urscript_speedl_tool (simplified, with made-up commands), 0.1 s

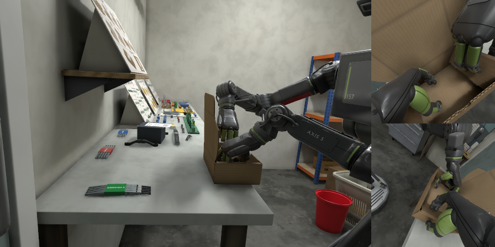R 176 240 832, -1 100 7, 0 7 -100, 31, tips 16 26 124, 23 71 125, 6 74 125, -9 40 63, -21 39 57. L 156 275 693, -3 98 21, 99 5 -9, 48, tips 15 -17 124, 24 -76 126, 6 -85 127, -10 -40 66, -21 -39 60. Base. Camera 1144, 1 19 98, 100 -5 0

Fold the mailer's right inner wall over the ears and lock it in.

right: speedl(in_tool([0.009, 0.004, 0.016, 0.08, -0.04, 0.00]), a=5)
right: rq_move(175)
right: set_thumb([0.000, 0.000, 0.000])
right: set_index([0.000, 0.000, 0.000])
right: set_middle([0.000, 0.000, 0.000])
right: set_ring([0.000, 0.000, 0.000])
right: set_little([0.000, 0.000, 0.000])
left: speedl(in_tool([0.001, 0.000, 0.006, 0.00, 0.00, 0.00]), a=5)
left: rq_move(141)
left: set_thumb([0.001, -0.031, 0.001])
left: set_index([0.000, 0.010, 0.000])
left: set_middle([0.002, -0.038, 0.006])
left: set_ring([0.000, 0.000, 0.000])
left: set_little([-0.002, -0.001, -0.012])
set_base([0.000, 0.000, 0.00])
